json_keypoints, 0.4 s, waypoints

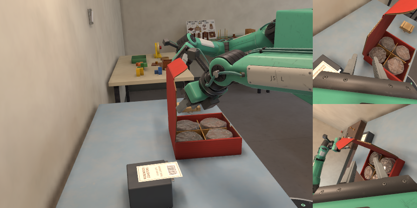R 524 -166 251, 27 89 -36, 54 -45 -71, 45. L 545 197 216, 39 -65 -65, -86 -51 0, 40. Base. Camera 645 960 492, -2 -95 -32, -100 4 -6
{"right": {"points": [491.0, -273.0, 294.0, 506.3, -151.3, 274.0, 541.5, -180.6, 228.0]}, "left": {"points": [497.4, 275.3, 294.0, 518.7, 181.3, 216.4, 570.4, 212.3, 216.5]}, "base": [0.0, 0.0, 0.000]}

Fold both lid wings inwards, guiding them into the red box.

{"right": {"points": [498.0, -274.2, 297.4, 509.4, -158.4, 253.7, 555.5, -192.6, 223.3]}, "left": {"points": [497.8, 275.4, 294.1, 519.1, 181.4, 216.6, 570.8, 212.4, 216.6]}, "base": [0.0, 0.1, 0.000]}
